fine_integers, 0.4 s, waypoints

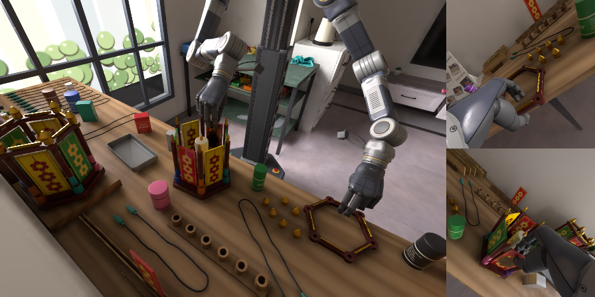R 559 30 947, 9 0 -100, 100 1 9, 2, tips 15 35 125, 24 52 126, 7 52 126, -10 40 66, -21 39 59. L 537 467 799, 14 -1 -99, -98 12 -14, 37, tips 15 -23 124, 24 -76 125, 6 -72 125, -10 -40 64, -21 -39 58. Base. Camera 1040 301 1307, -69 -34 -64, -47 88 4
55911,3014,94666,21631,21830,978,165,1522,3550,12463,2446,5211,12593,677,5218,12600,-971,4001,6618,-2138,3863,5927,53671,46661,79894,-20115,22720,-1511,3670,1492,-2251,12412,2373,-7624,12515,637,-7217,12476,-1009,-3953,6408,-2129,-3938,5808,0,0,0

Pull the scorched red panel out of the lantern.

55845,3012,94503,21674,21854,995,0,2453,8815,8473,1555,2339,10739,333,2548,10539,-971,4001,6318,-2089,3913,5678,53777,42878,87450,-20461,22546,-1464,3365,1509,-2232,12410,2373,-7210,12511,636,-7108,12560,-988,-4048,6588,-2137,-3946,5967,-9,-5,-3
